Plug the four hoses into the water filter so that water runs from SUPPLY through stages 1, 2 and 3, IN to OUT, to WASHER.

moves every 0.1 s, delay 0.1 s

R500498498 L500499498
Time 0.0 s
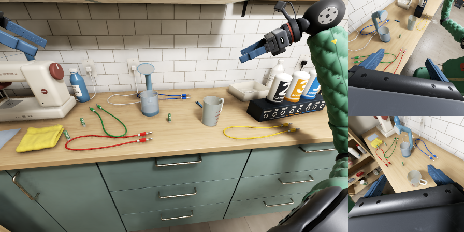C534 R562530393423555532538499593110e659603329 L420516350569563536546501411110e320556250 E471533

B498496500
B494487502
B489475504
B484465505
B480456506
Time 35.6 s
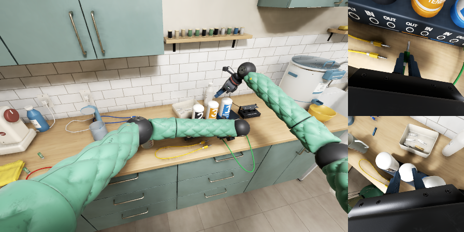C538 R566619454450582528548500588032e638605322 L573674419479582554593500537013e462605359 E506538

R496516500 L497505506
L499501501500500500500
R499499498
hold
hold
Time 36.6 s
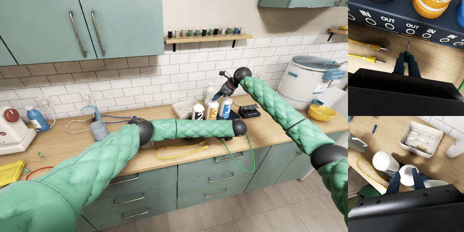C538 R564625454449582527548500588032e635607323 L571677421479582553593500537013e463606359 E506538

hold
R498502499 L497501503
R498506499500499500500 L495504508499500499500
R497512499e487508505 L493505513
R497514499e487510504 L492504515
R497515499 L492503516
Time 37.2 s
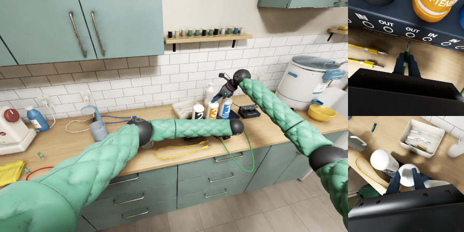C538 R564628454449582527547500588032e634609322 L570679425479583553593500537013e462607359 E506538

R499512499 L493500514500500500500
R499514499 L494498511
R499517499499500499500 L496499509
L495499508
hold
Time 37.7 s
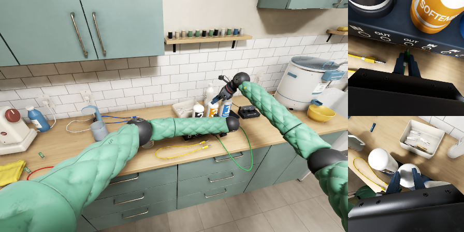C538 R564631456448581529547498588032e634612323 L568680433480583552593499537013e462607360 E506538

hold
L496498504
L494498507501499501500
L491499512502499501500
L489499516503499501500
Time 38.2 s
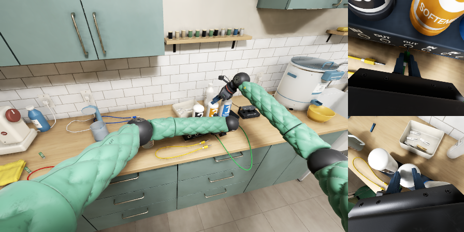C538 R564631456448580530546497589032e634612324 L567680434480583552593500537013e463607361 E506538

R499517499 L487499518
L486499521
L485499523503499502500
L486499520
L488499515
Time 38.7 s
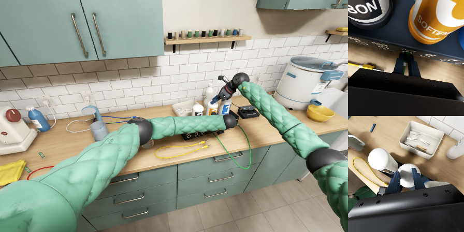C538 R563631457448580530546497589032e633612325 L565680439479583552593500537013e463606362 E506538

hold
hold
R500509498498500499500 L493498507502500501500
R500502498500500500500 L498498501501500500500
R500498498 L499498499500500500500
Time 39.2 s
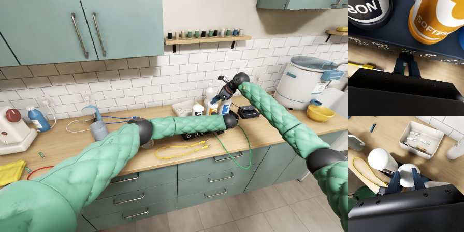C538 R563631457448580530546496589032e633612324 L565680439479583552593500537013e463606361 E506538

R499495498 L498498499500500500519
R497494498
hold
hold
R500494496500501500500 L500494495
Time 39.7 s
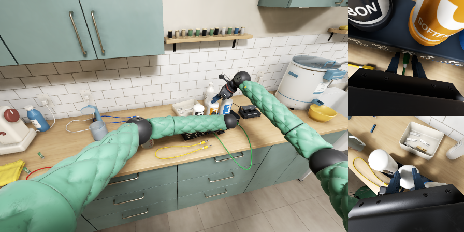C538 R563630454448580530546497589032e635611321 L565680437479583552593500537032e462605359 E506538

R502485494500505500500 L502482487500502500500
R503476491500510500500 L502471479500505500500
R504478488500515500500 L498470477501511500500
R505487486500518500500 L491477479500516500500
R506496486499519500500 L487486484500519500500
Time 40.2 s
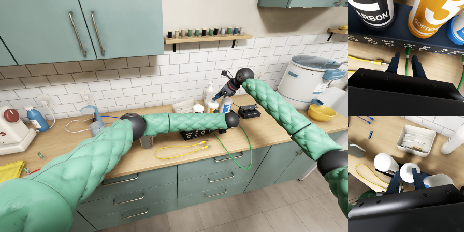C538 R565622451454580538560497580032e639610318 L565670429485582555596500527032e455602362 E506538

R506499486499519500500 L485492488500520500500
R506503485499519500500 L485498491500520500500
R506504482500520500500 L486498492500520500500
R506505479500520500500e504513488 L486499491500520500500
R505507477500519500500 L486499491500519500500
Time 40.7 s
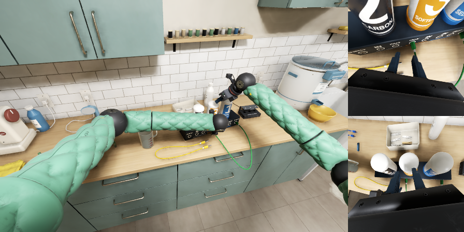C538 R570623443469580551584498554032e647612310 L559667424505582557600500491032e436599364 E506538

R503509474499519500500 L486500491500519500500
R502511471499519500500 L486499491500519500500e475493499
R501513467500519500500 L485499491500519500500e474491499
R500516464500520500500 L484498490500520499500
R500517463499520500500 L483498489500520499500
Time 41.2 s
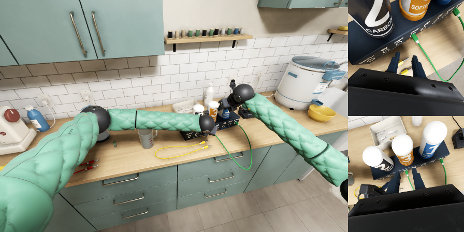C538 R572629429488581558597499522032e651619301 L552667420524582552591500458032e420594364 E506538

R500518463499520500500 L481495488500520500500
R501519465499519500500 L480494487500520500500
R502520468499519500500 L480494485500519500500
R503520471500520500500 L481499486500519500500e477486497
R504520473500519500500 L484505489500519500500
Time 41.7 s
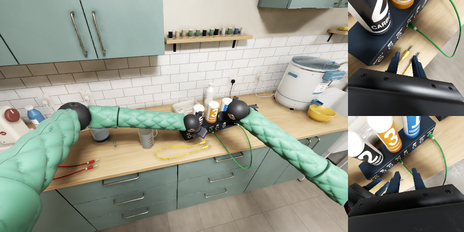C538 R573640411508581558599499487032e653627292 L543665414541582541570501429032e403589362 E506538

R505520475499519500500 L492515495499514500500
R506520476499519500500e495509496 L499522499499509500500
R506520477500519500500e503495501 L503518500
R508521477500520500500e508486505 L501509501
R506520477499520500500e508484508 L501502499
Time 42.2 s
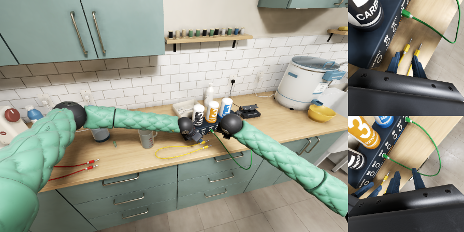C538 R577651399527581551589500454032e652632287 L541674412548582532556500417032e399588361 E506538

R505519477499520500500e505485510
R504518477500519500500e504485510
R504517479500518501500e503487510
R503510486500512501500e501492508
R501504494
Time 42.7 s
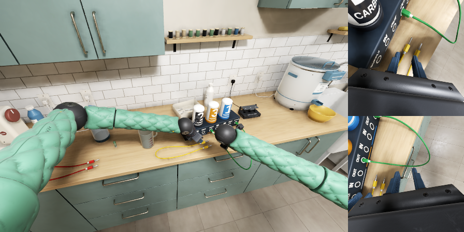C538 R580661388542582540568501427032e657624290 L541674413547582532556500417032e399588361 E506538

hold
hold
L503503501
L508509505500501499500
L514515508
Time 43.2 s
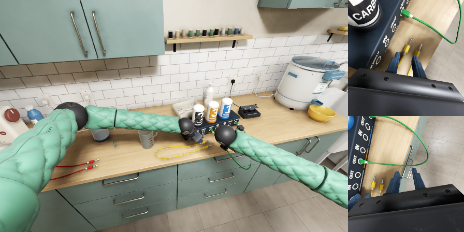C538 R580662388542582539567501426032e657623291 L542675413548582532556500417032e400588361 E506538

L516518510501501500500e528510505
L513520507
L507518504
L502514501
L500508500
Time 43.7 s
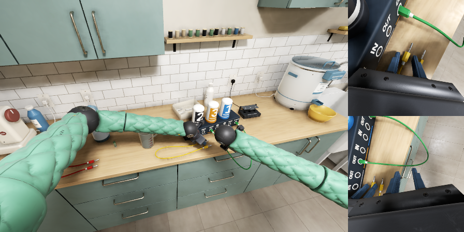C538 R580662388542582539567500426032e657623290 L548685417548582532555500416032e409594362 E506538

L499504499
hold
hold
L500500499500500500468
hold
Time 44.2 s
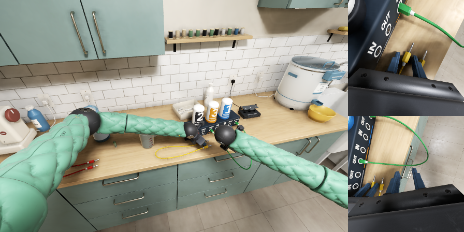C538 R580662388542582539567500426032e657623291 L549687418548581532555500417032e410596362 E506538

R499498499
L498500500500500500500
hold
hold
hold
R493487504500502500500e495487519 L494484497
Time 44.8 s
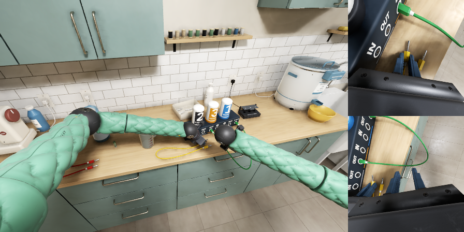C538 R580662388542582539567500426032e657623291 L549687418549581532555500416013e410595362 E506538

R486474510500504500500e493472534 L487468495500498500500
R480460517500506500500e489459547 L472462491500496500500
R477456519499508500500e485452551 L459468486500495500500
R475452521499509500500e481447553 L453468484500494500500
R475457523499509500500e477445551 L457464487500494500500
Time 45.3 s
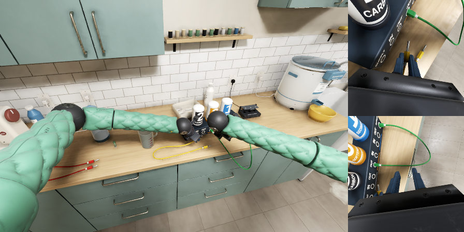C538 R571646395546582534560500420032e654608306 L536673413546581535560500420013e397589360 E506538

R477483526499511500500e472455546 L462465502499494500500
R480510527499513501500e466465542 L465468520499494500500
R476531518500512501500e463477537 L468475535500495500500
R469539507500510501500e460481535 L469479542500496500500
R464541496500508500500e460494529 L470483543500496500500
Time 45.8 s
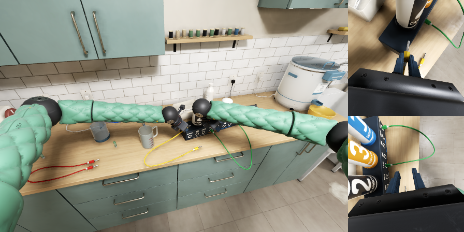C538 R560647407552582524542500409032e641585329 L518658422543581539568500426013e381579355 E506538

R463538492500507500500e461511522 L471482540500496500500
R468540491500506501500e465525514 L476485532501497500500
R479539493500504501500 L483488523501498501500
R492534496 L492494511
R501528499500501500500 L499497503500499500500
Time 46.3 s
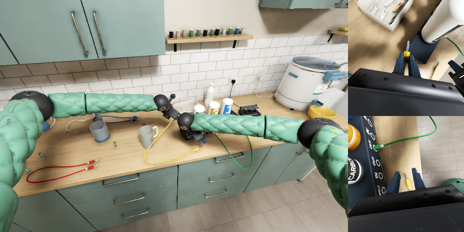C538 R545668404554583518532499405032e626590337 L506652439541581541571500430013e378573354 E506538

R504515500
R502504500
hold
hold
hold
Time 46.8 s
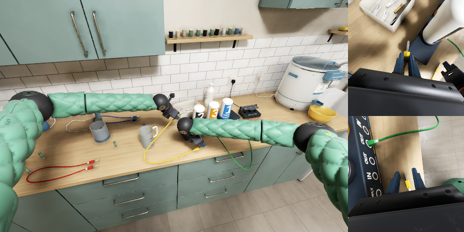C538 R546674405554583517532499405032e623594337 L506652439541581542572500430013e377573354 E506538

hold
R502499498 L502499498
R504499498 L504499498
hold
hold
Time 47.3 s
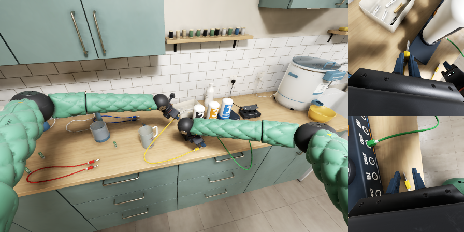C538 R546674404554583517532499405032e624594337 L506652439541581542572500430013e378573354 E506538

hold
R491500496500498501500
R480502493501495501500
R470505491501492501500
R468508492500491501500
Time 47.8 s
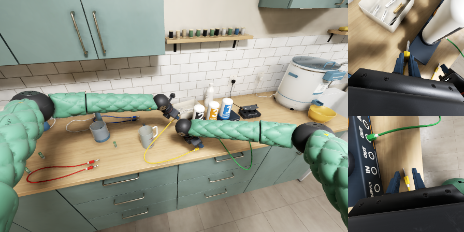C538 R543675403553583519535500406032e622595337 L506652439541581542572500430013e378573354 E506538

R484513497500494500500
R503516503500497500500
R512518504
R510517503e497507499
R505514501e494506501
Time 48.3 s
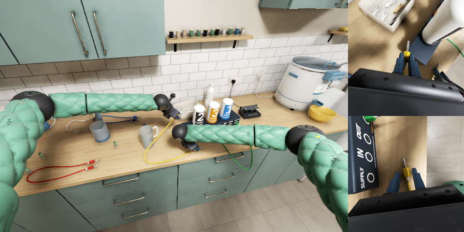C538 R537683403550583524543500410032e619598338 L507652439541581542572500430013e378573354 E506538

R502509500
R500504498
hold
R501501498500500500468
hold
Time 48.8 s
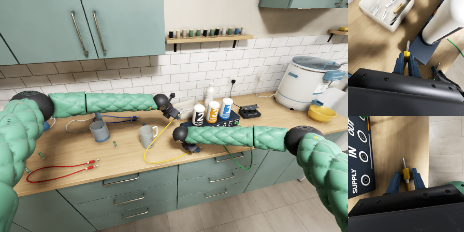C538 R538687404550583524543500410032e618599338 L506651439541581542572500430013e378573354 E506538

hold
R501501499
hold
hold
R502483499500499501500 L504481498500499501500
R504465499500496501500 L508463496500497501500e508485506
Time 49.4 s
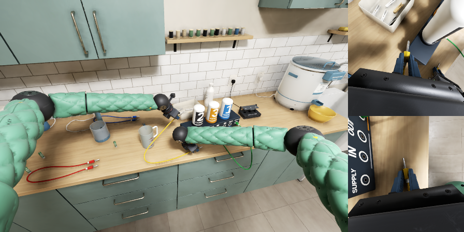C538 R538686404550583524543500410015e618599338 L506651440541581542572500430013e378573355 E506538

R509454499501491500500 L515449493500495500500e512477509
R513458497500486500500 L522448490500492500500
R516469497500482500500 L530449489500490501500
R517482498500481500500 L536456490500489501500
R517493499500480500500e522485490 L545468493500489500500e545489520
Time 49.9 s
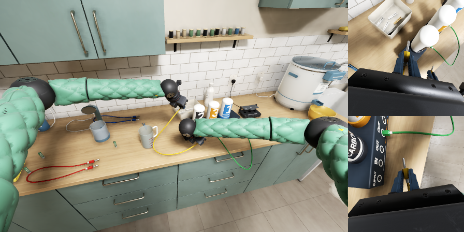C538 R543668404543583535562501422015e629587336 L517627436535582546580500440013e382562358 E506538

R516498500500480500500 L551481496500490500500e553494521
R516499501500481500500 L555493499500492500500e561503521
R518499501500481500500 L556501502500493500500e564508519
R521497504500480500500 L555502507500493500500e565507516
R524497507500480501500 L553500512501493500500
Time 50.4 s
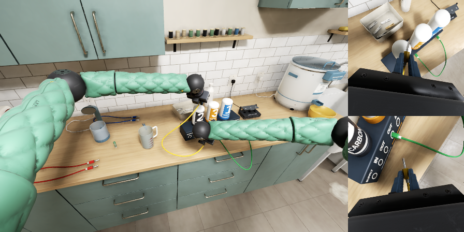C538 R551667404529583548585500448015e642579329 L543622436527582551589500454013e406558367 E506538

R529495513500480501500 L548489521501492500500
R534497517500480500500e526487479 L541485529500492500500
R533496517501480500500e522487481 L531490535500492500500
R529497514501481500500e519491482 L522504534501493500500
R525500509500481500500e517493483 L511516524501496500500
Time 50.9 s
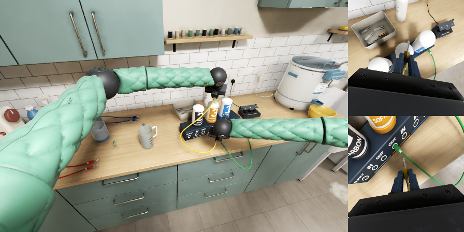C538 R567667412510583555598501482015e656572317 L564619450519582554594501466013e434558371 E506538

R524499507500481500500e515490485 L502521512
R522500505500481500500 L497515504
R521501504500480500500
R521504507501480500500
R519509511500481500500e499492502
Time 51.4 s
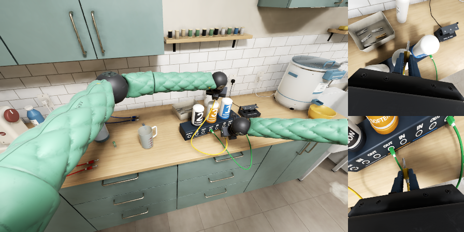C538 R580668416490583555599500517015e666567306 L567626455518582555595501468013e442563371 E506538

R512513516500485500500e489493515
R505516520500488500500
R498516517
R496510514500497500500
R496506506
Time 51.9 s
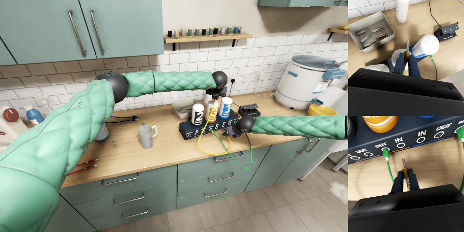C538 R584675425479583552593501537015e664563309 L566625455518582555595501468013e442562371 E506538

hold
hold
hold
hold
R498499499500500499500
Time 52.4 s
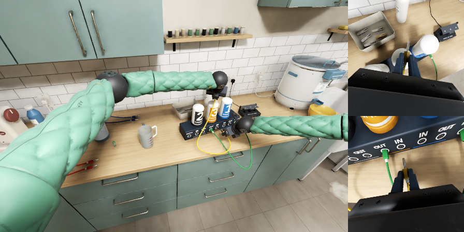C538 R584676426478583552593501538015e663564311 L567625455518582555595501468013e442562371 E506538

L497499500
L496498500
L496498499
hold
hold
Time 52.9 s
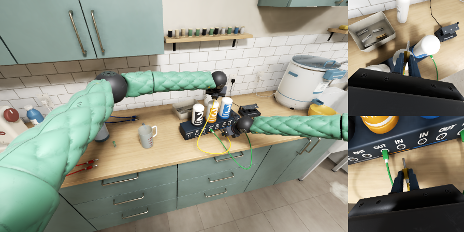C538 R583676426479583552593500538015e662564311 L566625455518582555595501468013e441562371 E506538

hold
hold
R496502503 L499502499500499499500
R494504509 L500506499
R492505514 L500510498
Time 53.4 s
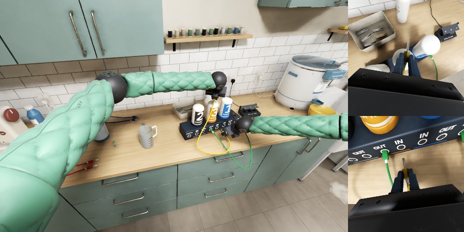C538 R583677428479583552593500538015e662565312 L566626456518582555595500469013e441563371 E506538

R491505516 L500512498
R491503516e477505523 L500513498
R492500513500501499500 L499512499
R494498510 L499514498
R496500507 L499517499
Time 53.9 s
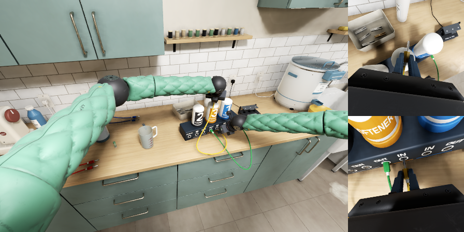C538 R580680436480583552593500537015e656567320 L567631456518581556595500469013e443566371 E506538

R497500505
hold
hold
R497499503501500500500
R496499505501500501500
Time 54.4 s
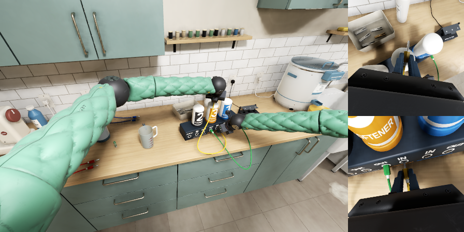C538 R579680439480583552593500537015e654567323 L567631457518580557595500469013e443567372 E506538

R493498509502500501500
R491498514
R490497516502499501500
R489497518
R489497519
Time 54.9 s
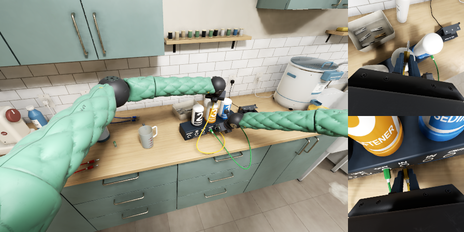C538 R578680442479583552593500537015e651568325 L566631458518580557595500469013e443567373 E506538

R489497518504500501500
hold
R492496511
hold
hold
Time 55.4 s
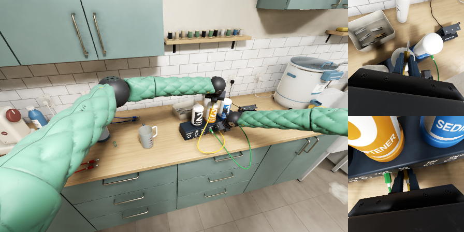C538 R577680445480583551593500537015e649569328 L566631458518580557595500469013e443567374 E506538

R495498505502500501500e494502505 L500510498499500500500
R498499500501500500500 L499502499
R498499499500500500500 L499498499499499500500
R498499499500500500517 L499495499
L499494498501500500500
hold
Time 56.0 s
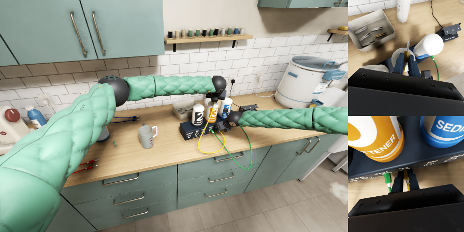C538 R577680443480584551593500537019e650566325 L566630456517581556596500470013e442566371 E506538

hold
R498494498 L497494496
R501483492501500500500 L496484491500499500500
R504470486501499500500 L494472483500498500500
R507457483501497500500e513479489 L492466470500496500500e494484501
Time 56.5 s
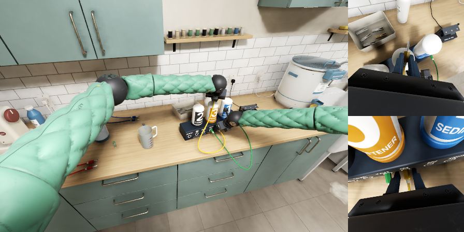C538 R577679442480584551593500537032e651565323 L566629455518580557595500470013e441564371 E506538

R508449483500496500500e514473488 L489468459499495500500e489484500
R507446486500495500500e511473489 L487473452499495500500e488489500
R506446489500494500500e510477489 L486479450499494500500e490492500
R506447493500493500500e509480489 L486487450499492500500
R505447494499492500500e507483491 L486495449498489501500
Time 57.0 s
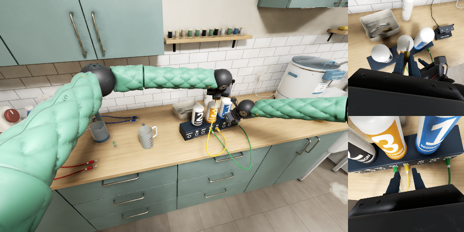C538 R581653435476583551590499544032e661551313 L561613435513580558598500478013e431554371 E506538

R505445496500492500500e507484490 L489508452498486501500
R503447496500491500500e505487492 L493521458498484500500
R499446499500490500500 L496537467498482500500
R491446504500489500500 L499543477498482500500
R478457512500488500500 L501552484498484500500
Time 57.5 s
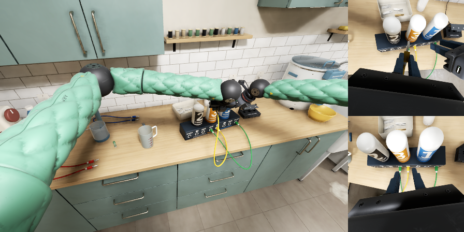C538 R584625433468583546582499557032e667540306 L557619413499582558600499503013e432557371 E506538

R466471519500487501500 L503553489498486500500
R456490523500487501500 L503553493499488500500
R451501524501488500500e464515541 L505553494499489500500e529535495
R447505518501488500500e462516541 L505553497500491499500
R446500510501487500500e464516536 L505550500500493499500
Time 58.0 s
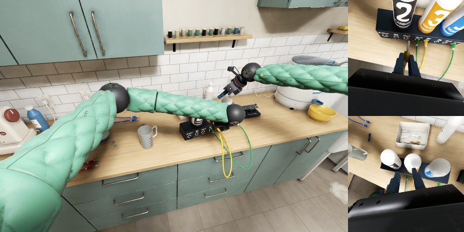C538 R567614443458583538568500574032e657541317 L558647408484583553596500528013e443574370 E506538

R448501499500487500500e469517529 L502546505500495500500
R449502492501487501500e471519527 L500541509500496500500
R461514492501490501500e476522522 L497531512500497499500
R473525495500493500500 L495526512500498499500
R486525498 L494518513
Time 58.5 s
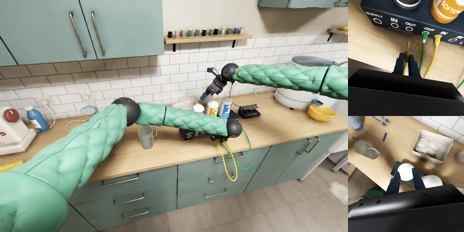C538 R542618444450582529550500587032e645546328 L560671411480583551593500537013e450588367 E506538

R493517499 L495513511
R498507499 L496505506500500500500
hold
hold
L499498498
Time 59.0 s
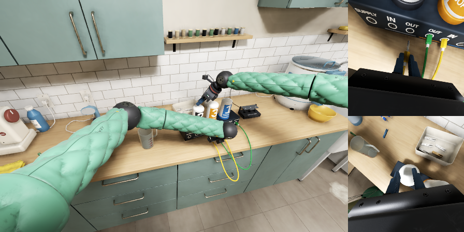C538 R538627444450582527547500588032e642550330 L558678416479584551593500538013e451591365 E506538

R499498499
hold
R498499500
R497499500 L500498499
hold
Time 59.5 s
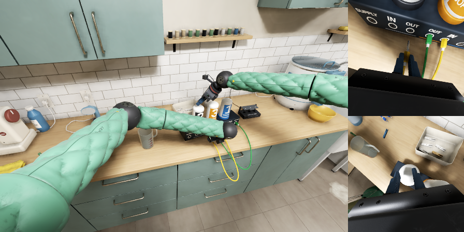C538 R538626444450582527547500588032e642550331 L558677416479583551593500538013e451591366 E506538

hold
hold
R499501498 L497501503
R500505498 L494504508499500500500
R500510498 L492506513
R499513498501499500500 L492505515499500499500
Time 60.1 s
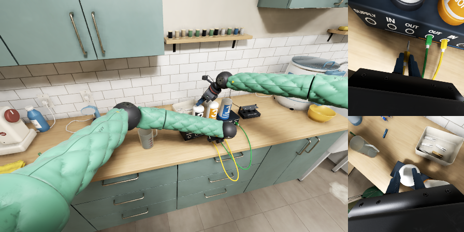C538 R538628444450582527547500588032e642551331 L558678418479584551593500538013e451592366 E506538

R499514498 L492503515
R499512498500500500500 L492500513
R499514498 L494498510
R499517498 L496499509
L497499507
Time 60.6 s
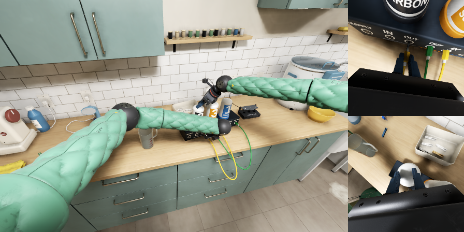C538 R539631445449581529547498588032e642554332 L555680425480585550593500538013e449593366 E506538

hold
hold
L497499503
R499517498 L495499506501501501500
L492499511502500501500
